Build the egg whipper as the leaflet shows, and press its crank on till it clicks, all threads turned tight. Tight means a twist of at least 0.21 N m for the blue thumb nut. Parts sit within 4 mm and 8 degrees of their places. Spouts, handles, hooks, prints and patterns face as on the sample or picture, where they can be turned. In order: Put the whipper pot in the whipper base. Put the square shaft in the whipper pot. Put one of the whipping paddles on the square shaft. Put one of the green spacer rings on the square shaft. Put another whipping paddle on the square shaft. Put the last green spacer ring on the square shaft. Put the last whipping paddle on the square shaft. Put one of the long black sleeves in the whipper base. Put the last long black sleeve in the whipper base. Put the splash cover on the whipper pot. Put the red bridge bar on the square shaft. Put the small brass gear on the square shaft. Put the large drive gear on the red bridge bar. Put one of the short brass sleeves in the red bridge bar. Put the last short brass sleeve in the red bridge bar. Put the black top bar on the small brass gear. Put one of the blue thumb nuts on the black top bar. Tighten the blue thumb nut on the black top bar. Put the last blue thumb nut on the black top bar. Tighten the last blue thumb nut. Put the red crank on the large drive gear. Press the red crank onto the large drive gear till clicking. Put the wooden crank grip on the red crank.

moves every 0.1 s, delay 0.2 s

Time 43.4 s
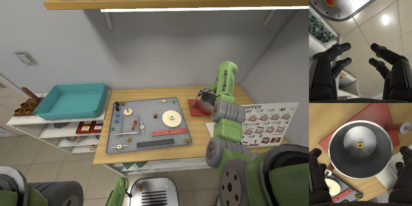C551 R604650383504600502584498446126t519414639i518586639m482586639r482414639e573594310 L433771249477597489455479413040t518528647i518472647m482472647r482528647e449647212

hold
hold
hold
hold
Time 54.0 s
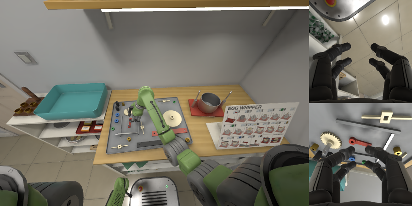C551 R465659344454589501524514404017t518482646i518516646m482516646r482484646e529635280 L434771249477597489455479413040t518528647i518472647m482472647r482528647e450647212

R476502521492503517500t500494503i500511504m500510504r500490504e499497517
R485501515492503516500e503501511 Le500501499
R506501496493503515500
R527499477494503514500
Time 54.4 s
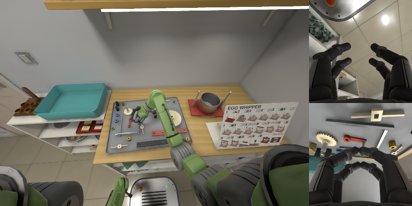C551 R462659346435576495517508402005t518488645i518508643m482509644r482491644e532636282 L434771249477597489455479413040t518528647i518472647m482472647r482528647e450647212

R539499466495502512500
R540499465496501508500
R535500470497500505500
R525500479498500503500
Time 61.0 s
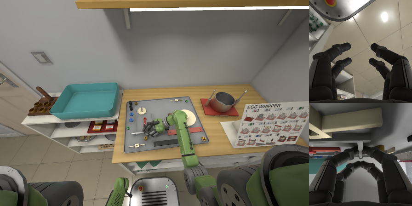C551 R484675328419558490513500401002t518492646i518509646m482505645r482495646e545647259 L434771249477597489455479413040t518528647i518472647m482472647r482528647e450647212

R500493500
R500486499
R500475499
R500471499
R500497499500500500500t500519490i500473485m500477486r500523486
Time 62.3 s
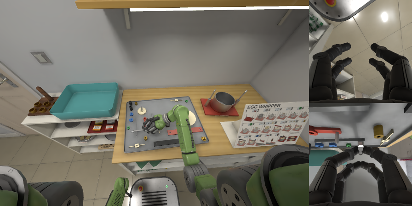C551 R484663329420559490512500401001t519492646i518509646m482505645r482496645e545645261 L434771249477597489455479413040t518528647i518472647m482472647r482528647e450647212

hold
R506490501497503499500
R514480504494506497500
R529474511489510495500
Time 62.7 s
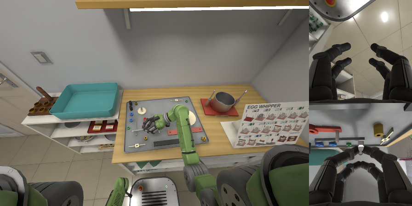C551 R485661329420559490511498401001t519492646i518509646m482505645r482496645e545644261 L434771249477597489455479413040t518528647i518472647m482472647r482528647e450647212

R543473516485514493500
R553476520481520491500
R556479521478524490500
R553483521476527489500
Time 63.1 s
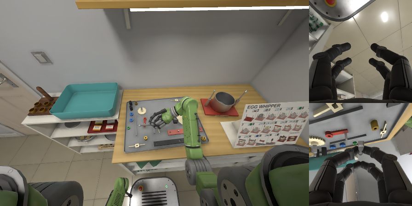C551 R501651335424565494490479403001t519492646i518509646m482505645r482496645e548639267 L434771249477597489455479413040t518528647i518472647m482472647r482528647e450647212

R549485519475529489500e510463513 Le501500500
R544486516476531490500e509458506 Le501500500
R540487514477533490500e507458503 Le500500500
R536489513478534490500e506466503 Le501500500
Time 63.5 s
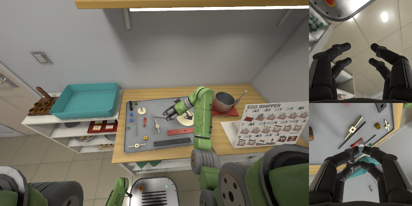C551 R522645344433574499449453428001t519492646i518509646m482505645r482496645e552625273 L433771249477597489455479413040t518528647i518472647m482472647r482528647e450647212

R534490512479534491500
R532491511481535492500
R530491511482536492500
R529491510483536493500e504489505
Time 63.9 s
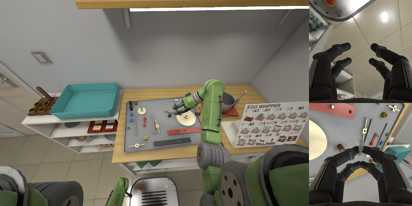C551 R537641349444582506419446477001t519492646i518509646m482505645r482496645e555613275 L433771249477597489455479413040t518528647i518472647m482472647r482528647e450647212

R528490509485537494500e504492505
R526491509486538495500e504495505
R526492509487538496500e504495506
R525492509489539496500e503495505
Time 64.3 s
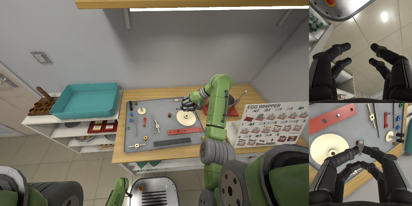C551 R549638354456589513418455534001t519492646i518509646m482505645r482496645e556609277 L433771249477597489455479413040t518528647i518472647m482472647r482528647e450647212

R525492509490539497500e503497504
R525491509491540498500t500530480i500457467r500538470e503497504
R525492509493540499500e503497504
R525492509494540499500e503499503
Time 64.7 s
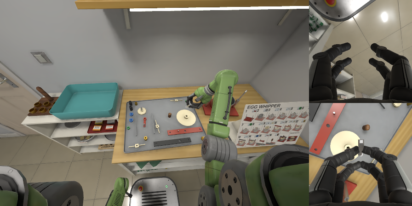C551 R560635359469593519449467579001t519492646i518509646m482505645r482496645e558607279 L433771249477597489455479413040t518528647i518472647m482472647r482528647e450647212

R525492508495540500500e503499504
R525491509497541500500e503498503
R526491509499541501500e503497502
R527491509500541502500e503497502
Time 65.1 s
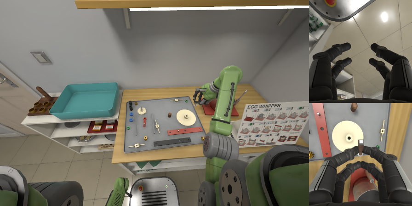C551 R571632363483595526502474596001t519492646i518509646m482505645r482496645e559606281 L433771249477597489455479413040t518528647i518472647m482472647r482528647e450647212

R527491509501540503500e504497503
R528491510503540503500e504498504
R529491511504540504500e505498504
R531491511506540505500e506498505
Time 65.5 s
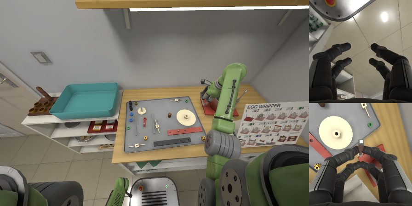C551 R583629368496594533556474579001t519492646i518509646m482505645r482496645e561605282 L433771249477597489455479413040t518528647i518472647m482472647r482528647e450647212

R533490512507540505500
R536489513509539506500
R539489514510539507500
R545492516511538507500
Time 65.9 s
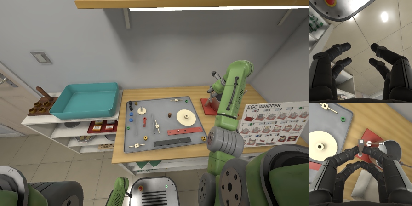C551 R597625374510591540591476533001t519492646i518509646m482505645r482496645e564603285 L433771249477597489455479413040t518528647i518472647m482472647r482528647e450647212

R550496518512537507500
R552507519513534507500
R548520518513530507500
R532533512511524505500
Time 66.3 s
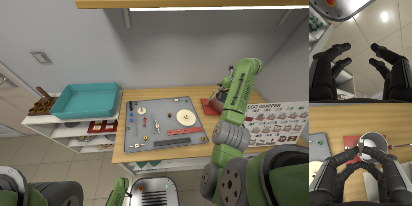C551 R618624382522586545597486479001t519492646i518509646m482505645r482496645e571600290 L433771249477597489455479413040t518528647i518472647m482472647r482528647e450647212

R515540505509518504500
R503535500507512503500
R499525498505508501500
R498512499503504500500
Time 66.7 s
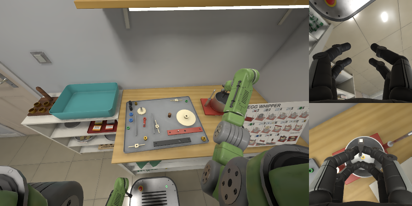C551 R627639385529583548587497452001t519492646i518509646m482505645r482496645e572607290 L433771249477597489455479413040t518528647i518472647m482472647r482528647e449647211

Rt499525485i501462474m500468477r500532477
R499499499t499519490i501469482m500475485r500525485
Rt500517492i501472484m500478487r500522487
R500499498t500522488i501466479m500472482r500528482
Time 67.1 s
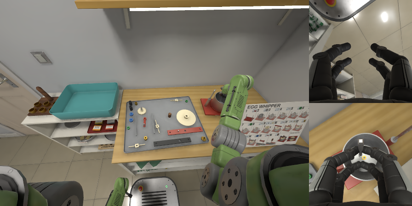C551 R627642385531582549586499448001t518492646i518509646m482505645r482495645e571609289 L433771249477597489455479413040t518528647i518472647m482472647r482528647e449647212

R503501493t500525485i501463475m500468478r500532478
R505503488t500528483i501460471m500464474r500536474
R504504490501501499500t500531480i501457467m500462470r500539470
R501506495502501499500i501457467
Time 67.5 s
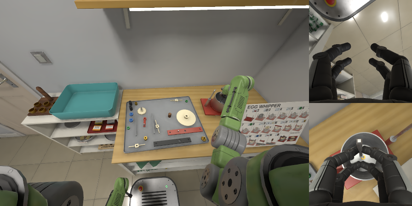C551 R628643383531581549586499448001t518492646i518509646m482505645r482496645e572610287 L433771249477597489455479413040t518528647i518472647m482472647r482528647e449647211

R500508498i501457467
R500510497i501457467r500538470
R500506498
hold
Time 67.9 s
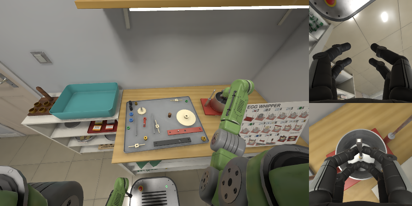C551 R629647382532580550585499448001t518492646i518509646m482505645r482496645e571613285 L433771249477597489455479413040t518528647i518472647m482472647r482528647e449647212

hold
hold
hold
hold
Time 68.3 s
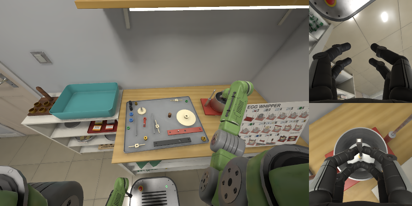C551 R629647382532580550585499448001t518492646i518509646m482505645r482496645e571613285 L433771249477597489455479413040t518528647i518472647m482472647r482528647e449647212

R498498499
hold
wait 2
R500498498501501500500
R500499499
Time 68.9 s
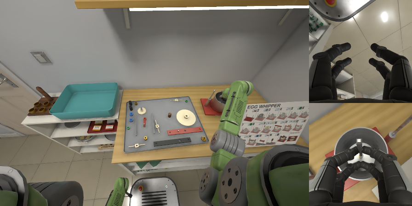C551 R629647382532580550585499448001t518492646i518509646m482505645r482496645e571613285 L433771249477597489455479413040t518528647i518472647m482472647r482528647e449647212

R500501499501501500500
R499502499
R499503498
R499504498
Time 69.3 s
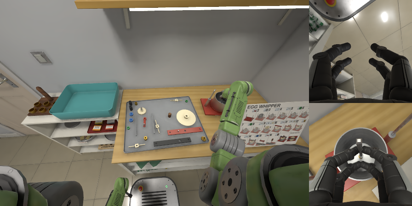C551 R629647382532580551584500447001t518492646i518509646m482505645r482496645e571613285 L433771249477597489455479413040t518528647i518472647m482472647r482528647e449647212

R499503499
R500501499
R500499499
R500498499
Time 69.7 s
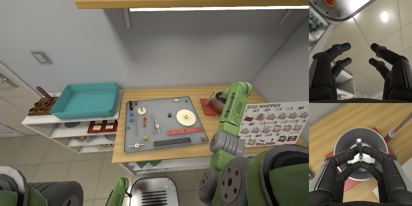C551 R629647382533579551584500446001t518492646i518509646m482505645r482496645e571614285 L434771249477597489455479413040t518528647i518472647m482472647r482528647e450647212

R499500499
R499502499
R499503499
R499505499
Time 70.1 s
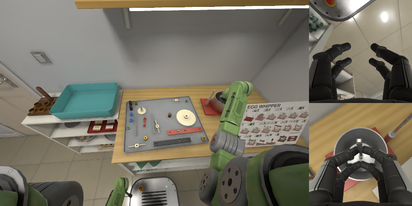C551 R629647382533580551584500446001t518492646i518509646m482505645r482496645e570613285 L433771249477597489455479413040t518528647i518472647m482472647r482528647e449647212

R500505499
hold
hold
R500502499
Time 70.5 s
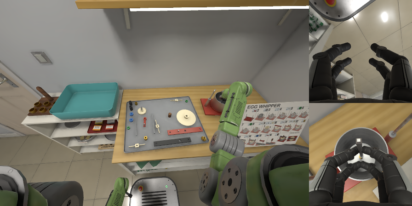C551 R629648382533579551584500446001t518492646i518509646m482505645r482496645e571614285 L434771250477597489455479413040t518528647i518472647m482472647r482528647e450647212

R500500499
hold
R500501499
R499502499
hold
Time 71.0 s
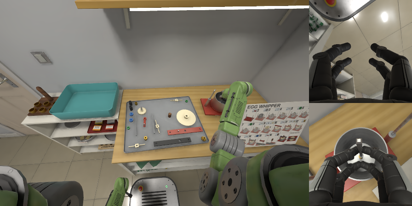C551 R629647382533580551584500446001t518492646i518509646m482505645r482496645e571613285 L433771249477597489455479413040t518528647i518472647m482472647r482528647e449647212

R499500498
R500498499
R500498499
R500498499
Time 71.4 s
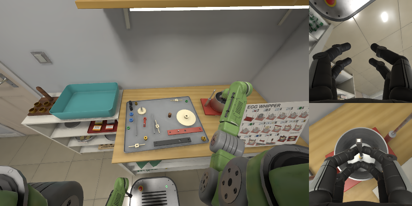C551 R629647382533580551584500446001t518492646i518509646m482505645r482496645e571613285 L433771249477597489455479413040t518528647i518472647m482472647r482528647e450647212

hold
hold
R499498499
hold
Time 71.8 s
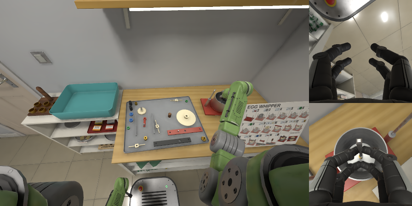C551 R629647382532580551584500446001t518492646i518509646m482505645r482496645e571613285 L433771249477597489455479413040t518528647i518472647m482472647r482528647e449647212

R499499500501500501500
R500499500502501502500
R500499499502502502500
R500498499
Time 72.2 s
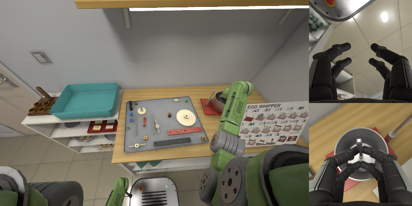C551 R629647382531580551584502446001t518492646i518509646m482505645r482496645e571613285 L433771249477597489455479413040t518528647i518472647m482472647r482528647e449647212

R500499499
R500500499
R499502499
R499502499
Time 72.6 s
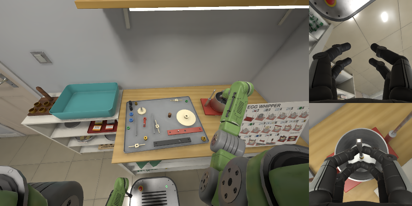C551 R629648382531580552583503445001t518492646i518509646m482505645r482496645e571613285 L433771249477597489455479413040t518528647i518472647m482472647r482528647e449647212

hold
R499498498
R499496498
R499495498
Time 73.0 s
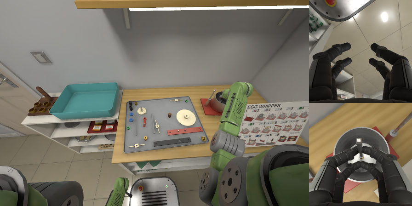C551 R629648382531580552583503445001t518492646i518509646m482505645r482496645e571613285 L433771249477597489455479413040t518528647i518472647m482472647r482528647e449647212

R499496499t501531480i499457467
R499499499i499457467
R499502499i499457467
R499503499i499457467
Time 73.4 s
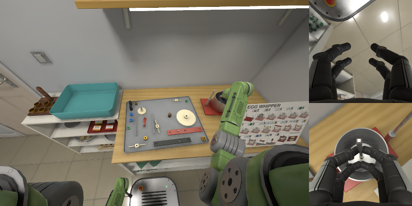C551 R629648382531580552583503445001t518492646i518509646m482505645r482496645e571613285 L433771249477597489455479413040t518528647i518472647m482472647r482528647e449647212

R499502499i499457467
Ri499457467
Ri499457467
Ri499457467
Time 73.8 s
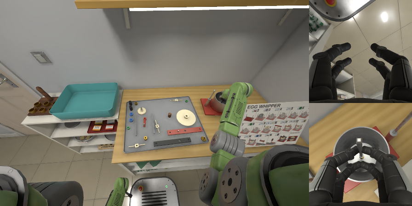C551 R629649382531580552583503445001t519492646i518509646m482505645r482496645e571614285 L433771249477597489455479413040t518528647i518472647m482472647r482528647e449647212

Ri499457467
Ri499457467
R500500499
R499502498
R499505498501499499500e499507498
R499505498t500517492i499475487m500478488r500522488e499507498
R499502498t499500500i500499500m500499500r500501500e500504499
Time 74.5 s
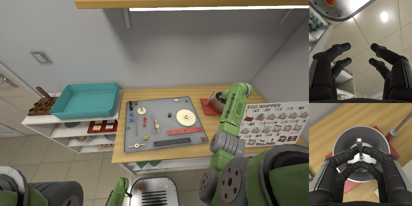C551 R629650382532579552584502445001t519492646i518509646m482505645r482496645e571614284 L433770249477597489455479413040t518528647i518472647m482472647r482528647e449647211

Rt500499500i500501500m500501500r500499500e500501500 Le500498503
Rt500499500i500501500m500501500r500499500
Rt501499499i500501499m500501499r500499499
Rt500498499i500502499m500502499r500498499
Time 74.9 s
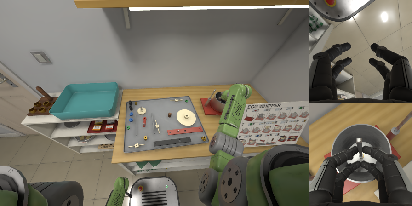C551 R629651382532579552584502446006t518489647i518511647m482507646r482493646e570616284 L433771249477597489455479413040t518528647i518472647m482472647r482528647e449647212

Rt500492499i500508499m500508500r500491500
Ri500508500m500509501r500491501
Rt500495500i500505500r500492501
Ri500501501m500505501r500495501
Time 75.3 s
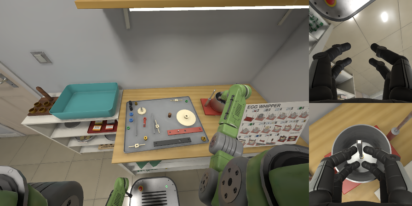C551 R629651382532579552584502446018t518483646i518517646m482513645r482487646e570616284 L433771249477597489455479413040t518528647i518472647m482472647r482528647e449647212

hold
hold
hold
hold
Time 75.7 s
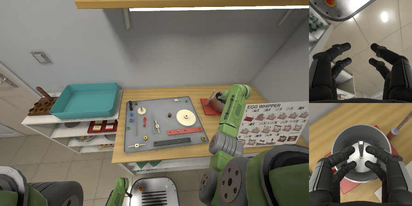C551 R629651382532579552584502446021t518482646i518518647m482518646r482483646e570616284 L433771249477597489455479413040t518528647i518472647m482472647r482528647e449647212

hold
hold
hold
hold
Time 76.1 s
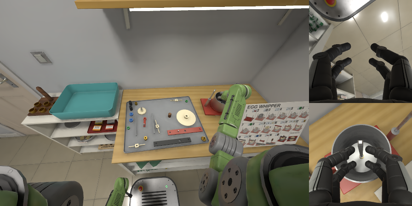C551 R629651382532579552584502446021t518482646i518518647m482518646r482482646e570616284 L433771249477597489455479413040t518528647i518472647m482472647r482528647e449647212

R499488499t500496500i500505500m500505500r500495500
R499475499t500490500i500510500m500510500r500489500
R500459499499500500500t500490500i500510500m500510500
R498450500498499501500
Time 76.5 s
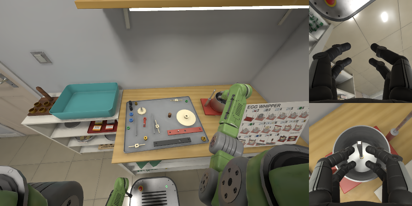C551 R629647382532579553584503446028t518478646i518522647m482522646r482479646e571614284 L433771249477597489455479413040t518528647i518472647m482472647r482528647e449647212

R492446506498499501500m500504500
R483452514497499501500
R471468524497498501500r500499500
R461485531496498502500
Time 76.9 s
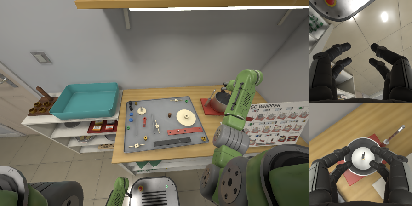C551 R626627385530581551585502447041t518471646i518528647m482529646r482472646e572604290 L433771249477597489455479413040t518528647i518472647m482472647r482528647e449647212

R455500533496497502500
R454507532496497501500
R452513528496497502500
R452514524495497502500
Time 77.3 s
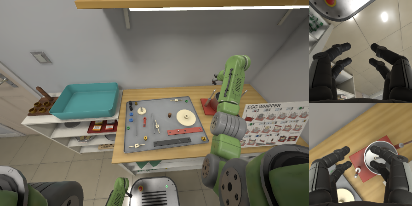C551 R609625398527584547587500450042t518471646i518528647m482529646r482471646e567597300 L433771249477597489455479413040t518528647i518472647m482472647r482528647e449647212

R450516519495496502500
R449517515495496503500
R447517510496496503500
R446518506496497502500
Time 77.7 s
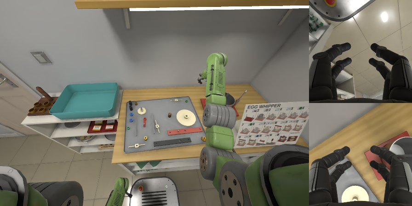C551 R588632407522589541589500454042t518471646i518528647m482529646r482471646e560593307 L433771249477597489455479413040t518528647i518472647m482472647r482528647e449647211

R447520501496497502500
R448521499497497502500e479508502
R450525496498498502500e480512499
R454530494498498502500e481514498
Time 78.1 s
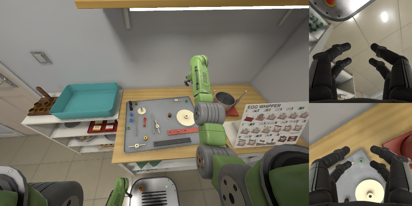C551 R566640408518591537591499458042t518471646i518528647m482529646r482471646e551595309 L434771249477597489455479413040t518528647i518472647m482472647r482528647e450647211

R462533495e484514498 Le500501501
R472535496499499501500e488513499
R484529497e493511500 Le500500502
R493520498e498508500
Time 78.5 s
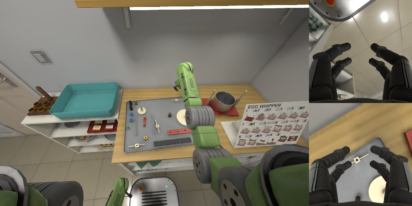C551 R550654407516592535591500459042t518471646i518528647m482529646r482471646e544600308 L434770249477597489455479413040t518528647i518472647m482472647r482528647e450647211

R498510498e500504500
Re500501501
hold
hold
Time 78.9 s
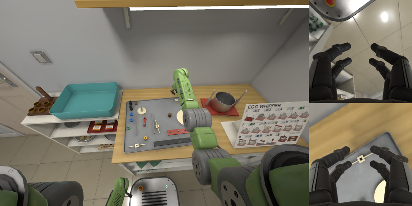C551 R548660406515593535591500460042t518471646i518528647m482529646r482471646e543602307 L434770249477597489455479413040t518528647i518472647m482472647r482528647e450647211

hold
hold
R501499499
hold
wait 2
